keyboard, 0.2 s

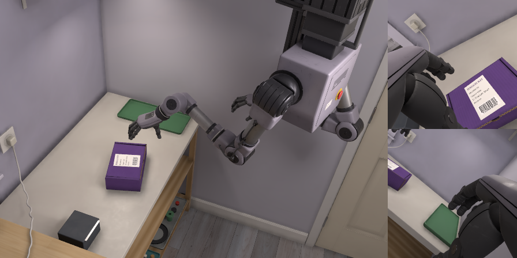R 310 1177 1555, -52 85 8, -84 -53 11, 72, tips 15 3 125, 24 90 126, 5 91 126, -15 91 122, -37 90 109. L -123 1134 1316, -7 100 0, 100 7 -3, 96, tips 15 12 123, 26 -105 124, 5 -106 126, -16 -106 122, -39 -100 104. Base. Camera 1380, 5 64 77, 100 -7 0

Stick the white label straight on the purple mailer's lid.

esc
